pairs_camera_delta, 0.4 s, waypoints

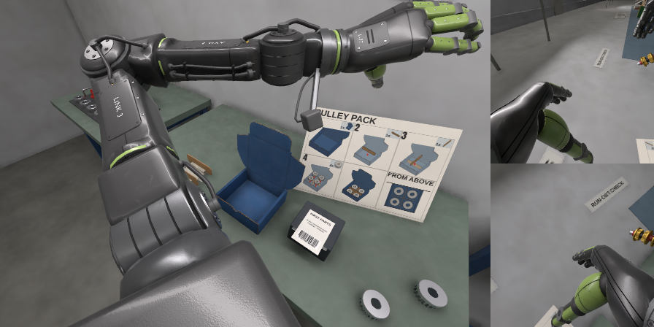R 481 105 207, 12 -72 69, 93 -16 -33, 96, tips 15 -12 123, 21 106 124, 4 106 125, -13 107 122, -28 104 102. L 277 -157 327, 83 1 55, -55 15 82, 96, tips 15 12 123, 21 -106 124, 4 -106 125, -13 -107 122, -28 -104 102. Base. Head 62 43. Camera 592, 0 -73 -68

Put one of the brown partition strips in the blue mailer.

R: position x=+0 y=+0 z=+0 rotation rx=+0.1 ry=+0.0 rz=+0.0 | L: position x=-29 y=-22 z=+70 rotation rx=-30.0 ry=-19.1 rz=-10.4 index index_x=+0 index_y=+0 index_z=+0 middle middle_x=+0 middle_y=+0 middle_z=+0 ring ring_x=+0 ring_y=+0 ring_z=+0
